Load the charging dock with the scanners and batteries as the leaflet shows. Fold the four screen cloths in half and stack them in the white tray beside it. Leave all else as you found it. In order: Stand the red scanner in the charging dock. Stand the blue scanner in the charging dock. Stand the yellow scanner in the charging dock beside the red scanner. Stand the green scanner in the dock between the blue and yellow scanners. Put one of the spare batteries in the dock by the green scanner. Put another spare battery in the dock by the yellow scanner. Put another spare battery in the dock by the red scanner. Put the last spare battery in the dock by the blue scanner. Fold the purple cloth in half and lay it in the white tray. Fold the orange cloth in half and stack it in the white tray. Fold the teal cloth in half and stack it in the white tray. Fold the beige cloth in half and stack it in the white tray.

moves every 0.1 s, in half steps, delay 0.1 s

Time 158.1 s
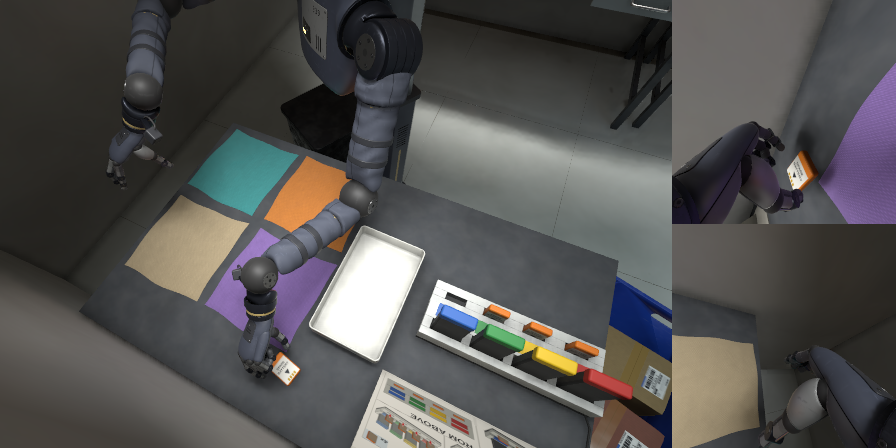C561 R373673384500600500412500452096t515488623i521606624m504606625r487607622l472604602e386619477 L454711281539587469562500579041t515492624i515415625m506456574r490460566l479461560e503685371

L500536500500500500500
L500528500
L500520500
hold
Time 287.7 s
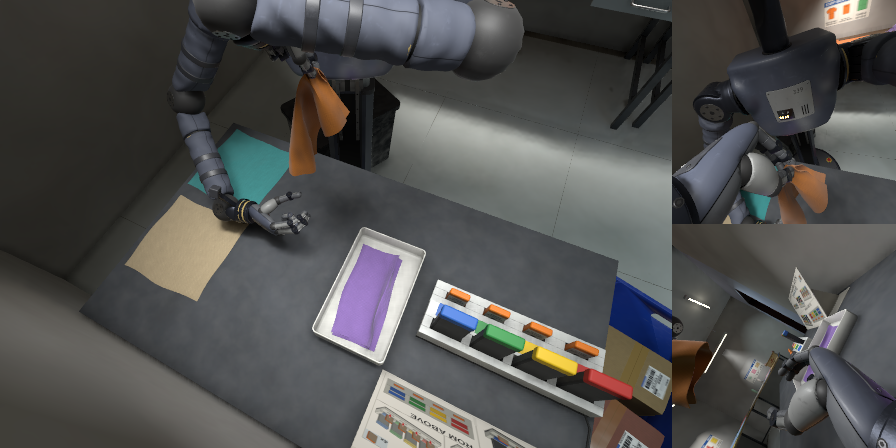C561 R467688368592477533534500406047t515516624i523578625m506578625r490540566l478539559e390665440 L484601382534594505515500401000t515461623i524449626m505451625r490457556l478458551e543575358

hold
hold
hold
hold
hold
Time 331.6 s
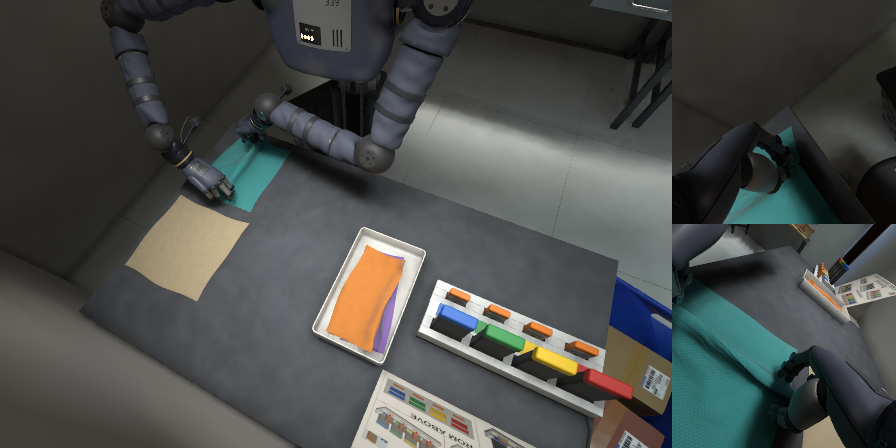C561 R402719401500600500587499451040t515519624i524574625m506574625r490541566l478539559e360625472 L426715446500600500587500450000t514457623i523444625m506443624r490457556l478458551e513667389

R509502496
R510500494t500505500i500495500m500495500
R510500494t500505500i500495500m500495500
R509500496t500505500i500495500m500495500
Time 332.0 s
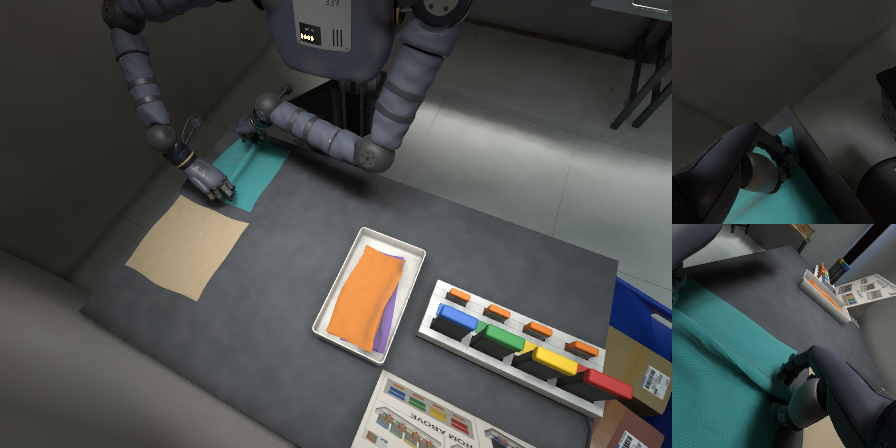C561 R403719400500600500587500451031t515523624i524569625m506569625r490541566l478539559e361626471 L426715446500600500587500450000t514457623i523444625m506443624r490457556l478458551e513667389

R506500497i500495500m500495500
R505500498t500505500i500495500m500495500
Rt500506500i500495500m500495500
R503502499t500506500i500495500m500495500 L500498500
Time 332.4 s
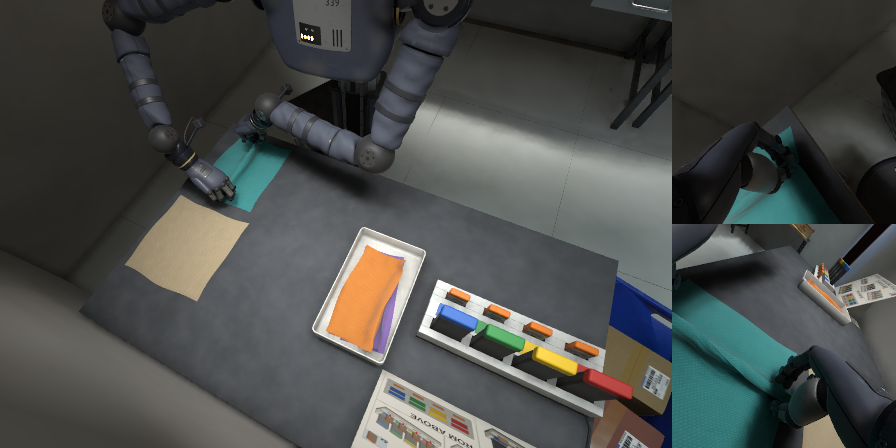C561 R405719400500600500587500451022t515526625i524563626m506562625r490541566l478539559e361627471 L426715446500600500587500450000t514457623i523444625m506443624r490457556l478458551e513667389

Rt500507500i500494500m500495500
Rt500504499i500494500m500495500
Ri500494500m500495500
Rt500503499i500494500m500495500
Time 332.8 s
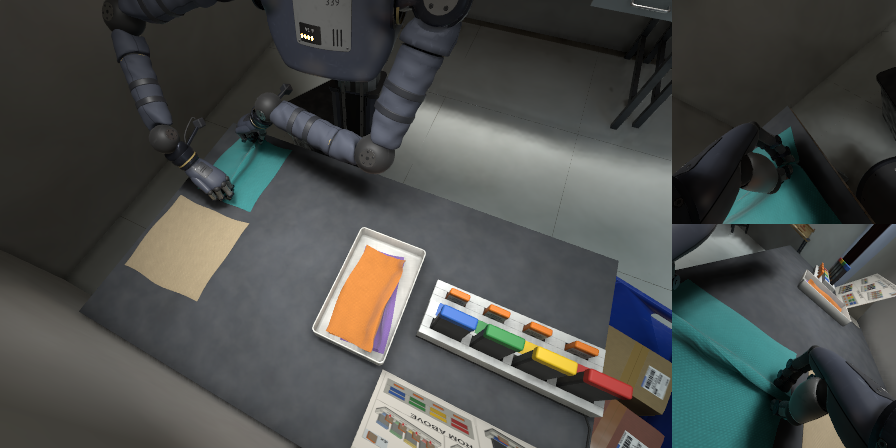C561 R405719400500600500587500451015t515527626i524557626m506557625r490541566l478539559e361627471 L426715446500600500587500450000t514457623i523444625m506443624r490457556l478458551e513667389

Ri500494499m500495499
Ri500493499m500494500
Ri499494499m500494500
Rm500494500
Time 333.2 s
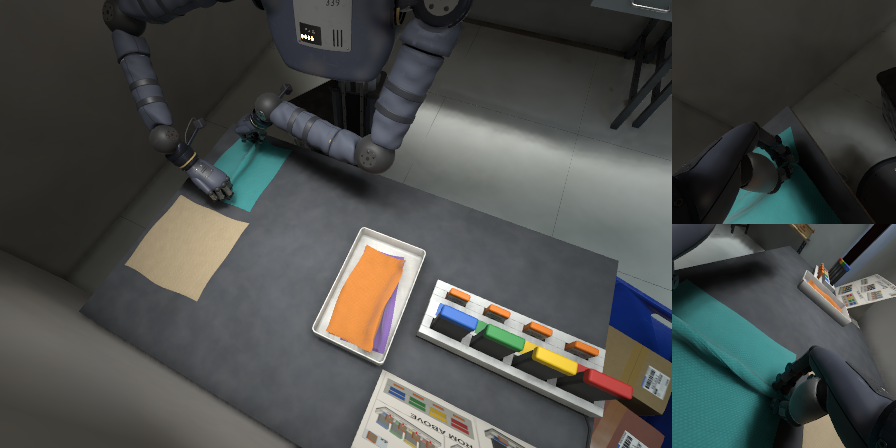C561 R405719400500600500587499451008t515528625i525551626m507552626r490541566l478539559e361627471 L426715446500600500587500450000t514457623i523444625m506443624r490457556l478458551e513667389

R497502501t501509498m499497498
Rt501516496i498495498m499494496r500500498l500501498
Rt502522494i498493497m499492495r500500497l501500497
Rt503521494i498493497l501501497
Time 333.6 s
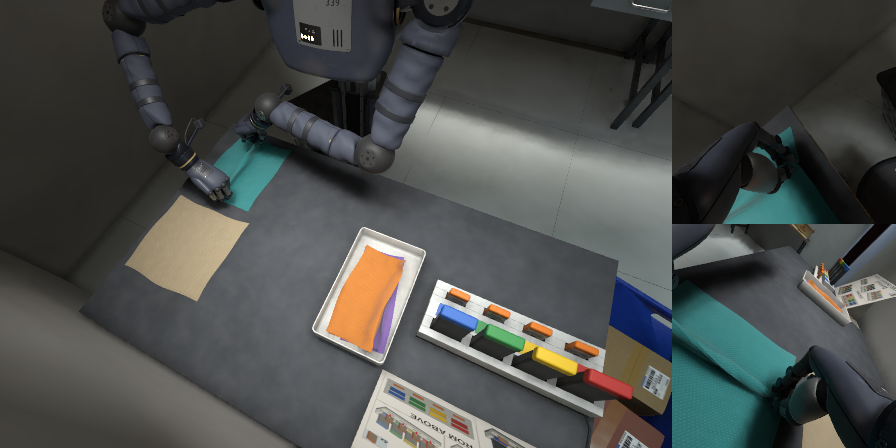C561 R405719400500600500587499451001t514531624i523546624m506548624r490541565l478539558e361627471 L426715446500600500587500450000t514457623i523444625m506443624r490457556l478458551e513667389

Rt503520494m499494497r500500497l501501498
Ri497493497m498493497r500500497l501501498
Rt503520494l500500498
Rr500500497l500500498
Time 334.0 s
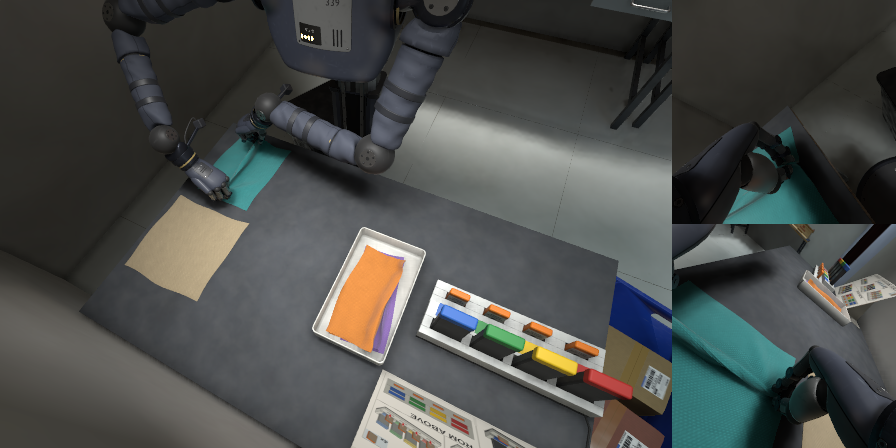C561 R405719400500600500587500451000t514532625i523546624m505547625r490541561l479540555e361627471 L426715446500600500587500450000t514457623i523444625m506443624r490457556l478458551e513667389

Rl500500498
Rm501493496r500501497l500501498
R500496500l500501498
R500492500r500501498 L500498500
R500486500r500501498l500501499 L502496501
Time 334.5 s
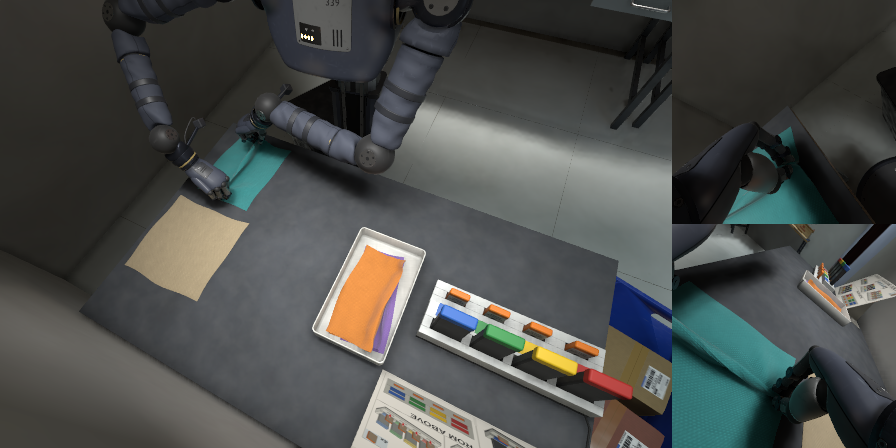C561 R405718400500600500587500451000t514532625i523546624m505547625r490541558l479541552e361627471 L426715446500600500587500450000t514457623i523444625m506443624r490457556l478458551e513667389

R501482498t503521493 L502492501
R501478498r499501499 L500490500
R500478500r499501499 L500488500
R500476500 L500486500
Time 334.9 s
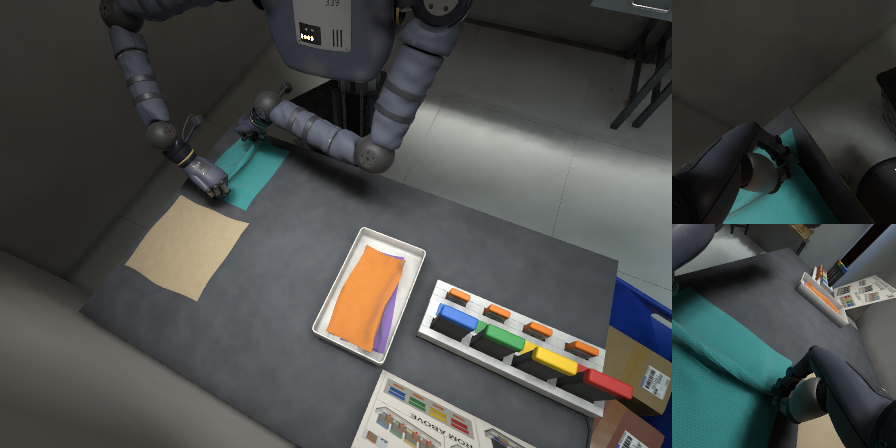C561 R405715400500600500587499451000t514532625i523546624m506547625r490542556l478542551e360625472 L426713446500600500587500450000t514457623i523444625m506443624r490457556l478458551e513667389

R500478500 L500486500
R502486501
hold
hold
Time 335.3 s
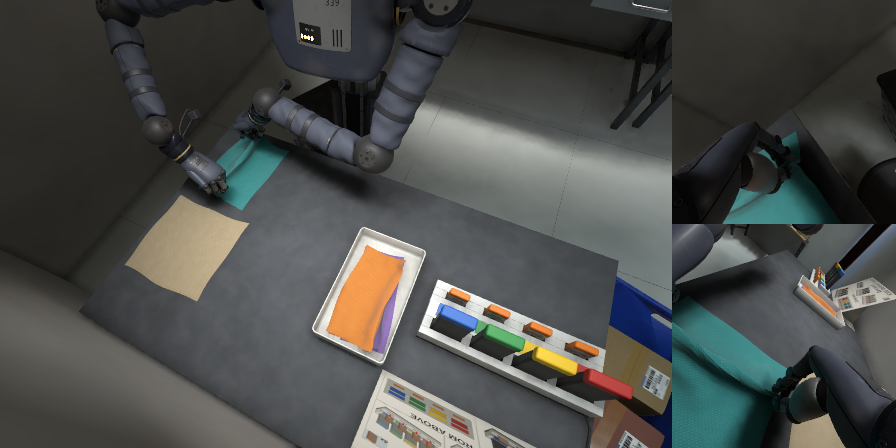C561 R405711400500600500587499451000t514532625i523546624m506547625r489543556l478542551e359622473 L426711446500600500587500450000t514457623i523444625m506443624r490457556l478458551e513667389

hold
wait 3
R500488500 L502486501
R500474500 L503474499
R500464496 L502466496e500500500
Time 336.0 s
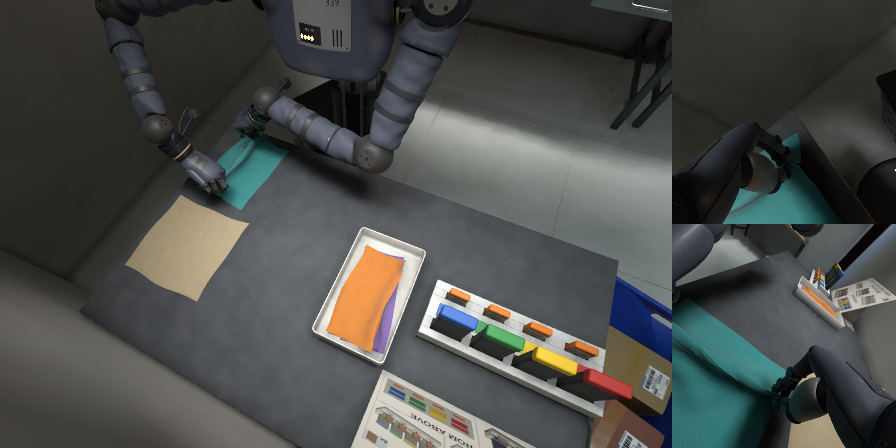C561 R405709400500600500587499451000t514532625i523546624m506547625r489543556l478542551e359621473 L426709446500600500587500450000t514457623i523444625m506443624r490457556l478458551e513667389

R504462493 L501462494e501502503
R504460489500502500500 L505460487e505504503
R504458484 L508458481500502500500e510506503
R506460476499502502500 L512460474e510502494
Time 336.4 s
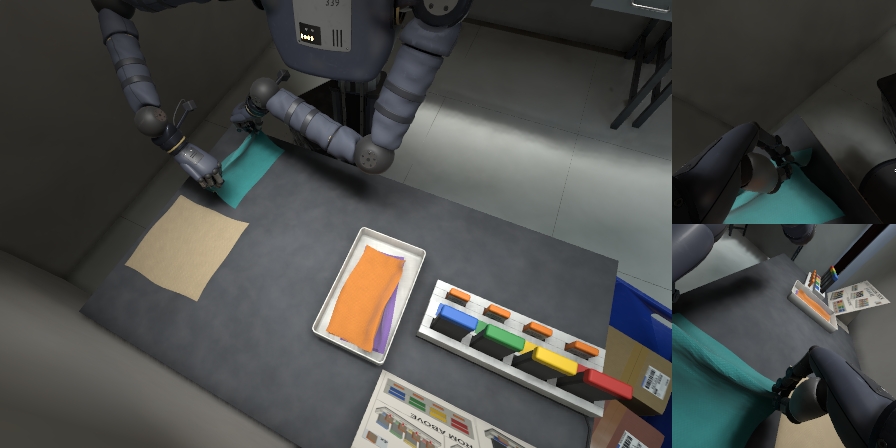C561 R405701398500600499587499450000t514532625i523546624m506547625r489543556l478542551e358618474 L427701444500600500587500450000t514457623i523444625m506443624r490457556l478458551e513667389

R507460470499502502500 L513460468500502500500
R511462463497504501500 L516464458500504500500
R511468458496504503500 L519468453500504500500
R514474453496504503500 L522474448498504499500e520478454
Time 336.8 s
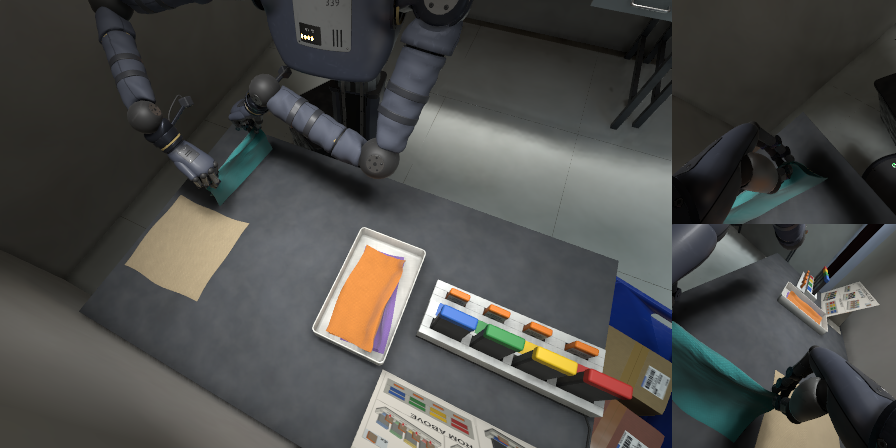C561 R407693391499600498586500448000t514532625i523546624m506547625r489543556l478542551e358617472 L430693437499600500585501448000t514457623i523444625m506443624r490457556l478458551e516666385

R515478447496506503500 L524480443498506499500e521464436
R515486442496506503500 L525484436500506500500e528464436
R516492438496506503500 L527490433501506498500
R517494439496506503500 L528494431501506498500
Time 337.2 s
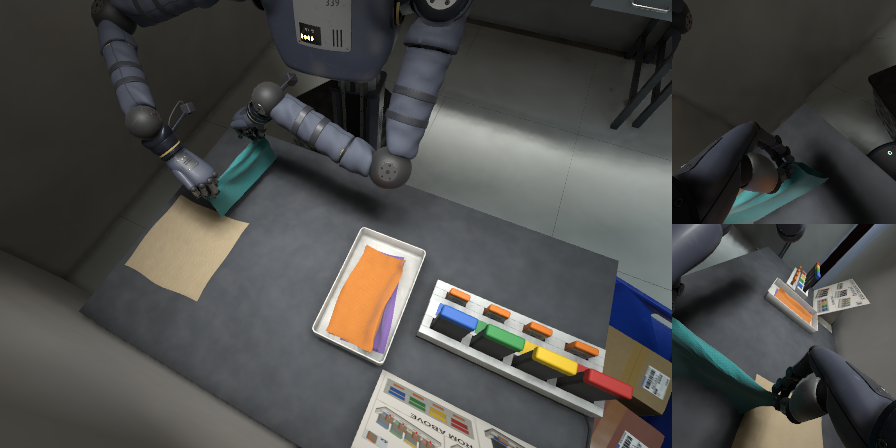C561 R410689380497600496584500445000t514532625i523546624m506547625r489543556l478542551e359623465 L435689424500600500584500445000t514457623i523444625m506444624r490457556l478458551e521660373

R517496439496506503500 L527498433500506500500
R517498439495506504500 L527500433500506500500
R516500441495506504500e514522449 L527500433500506500500
R516500441496506503500 L527500430501506498500
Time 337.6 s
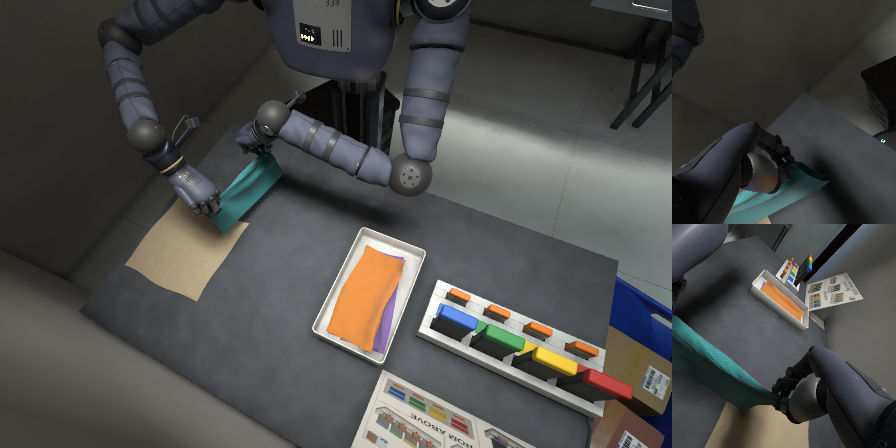C561 R413688366495600493581500441000t514532625i523546624m506547625r489543556l478542551e361630454 L441688409500600500581500441000t514457623i523444625m506444624r490457556l478458551e530656365

R517500439496506503500 L527500430501504498500e541488484
R519500440495506504500 L527500433500504500500e541494488
R519498440494506503500 L527500433500506500500e537488486
R516498441495506502500 L527500430500506500500
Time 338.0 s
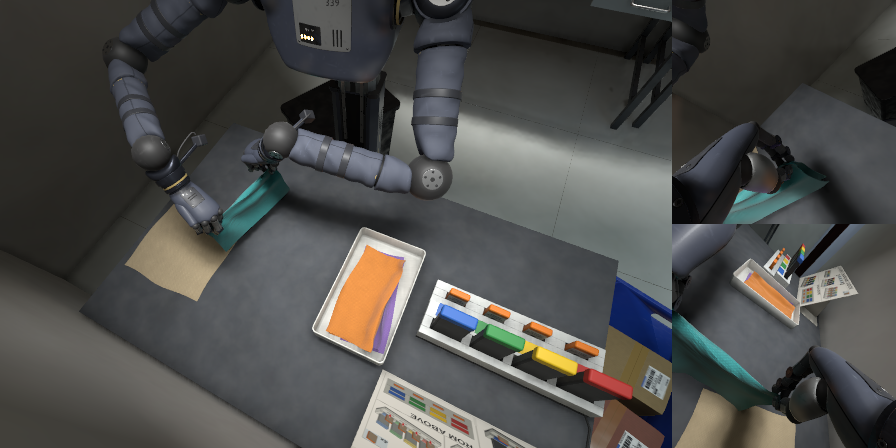C561 R417688353492599491578501438000t514532625i523546624m506547625r489543556l478542551e365635443 L447688395500600500579500438000t514457623i523444625m506444624r490457556l478458551e539653361

R516500441496506503500 L526500432500506500500
R516500445496504503500 L525500438498506499500
R513498450495504504500 L523500444
R510500460496504503500 L519500453500504500500
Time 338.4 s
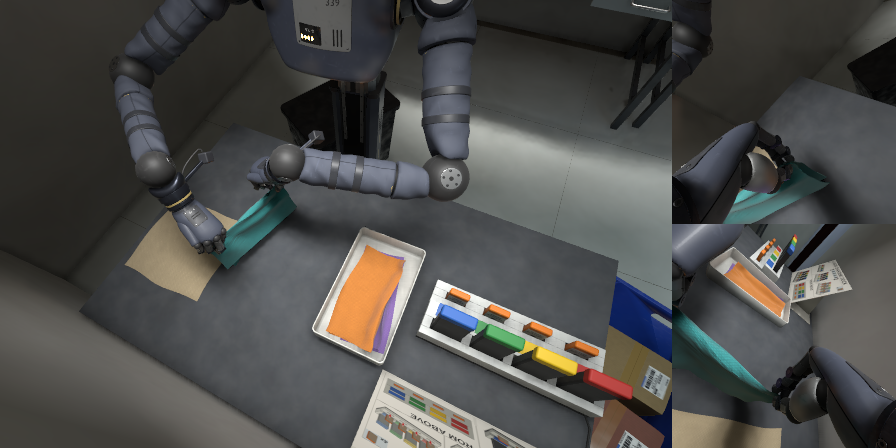C561 R420688341490599489576500435000t514532625i523546624m506547625r489543556l478542551e370638432 L452688381500600500576500435000t514457623i523444625m506444624r490457556l478458551e546649358

R510500469496504503500m499492496 L515500465
R507500479 L509500475
R505500487 L507500483
R501500494
